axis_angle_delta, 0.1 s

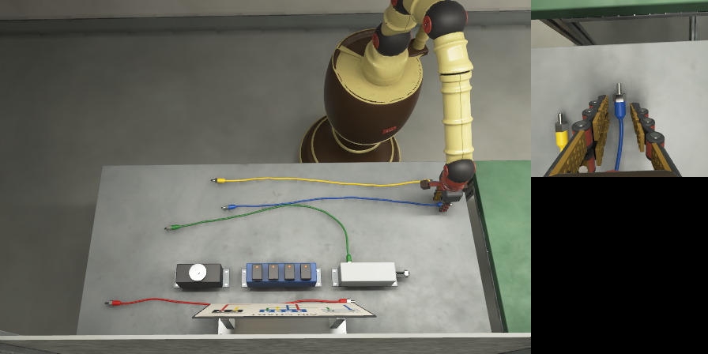R 603 -34 26, 3 13 -99, 95 -32 -1, 30. Base. Camera 977 -767 1546, -40 12 -91, 33 94 -2

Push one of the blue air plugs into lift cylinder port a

position: 0.0 0.0 -0.2; rotation: -0.21 -0.89 -0.41 0.1
base: 0.0 0.0 0.0
